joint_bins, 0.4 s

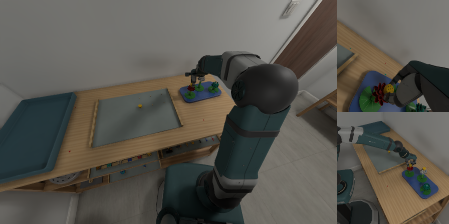R joints -6 18 100 25 0, 640 81 125, 0 0 -100, 99 11 0, 9, tips 14 30 125, 16 62 125, 7 45 70. Torso joints 492. Camera 14 180 615, 60 6 -80, 10 -99 0

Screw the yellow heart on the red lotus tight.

128 128 128 128 128 41 125 112 132 125 143 132 128 128 128 128
